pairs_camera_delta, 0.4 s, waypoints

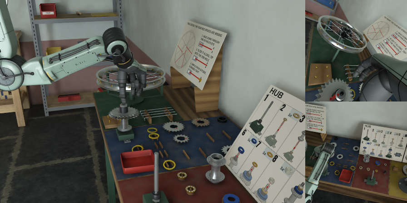R -84 -23 1148, -1 92 40, 43 -36 83, 67, tips 20 13 149, 31 99 150, 8 100 150, -13 49 79. Base. Camera 586, -1 -92 -38

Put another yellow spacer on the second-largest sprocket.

position x=+25 y=-13 z=+6 rotation rx=-0.3 ry=+26.8 rz=+10.4 grip=-29 thumb thumb_x=+0 thumb_y=+15 thumb_z=+0 index index_x=+0 index_y=-14 index_z=+0 middle middle_x=+0 middle_y=-14 middle_z=+0 ring ring_x=+0 ring_y=-1 ring_z=+0 | base forward=+0 left=+0 turn_left=+0.0
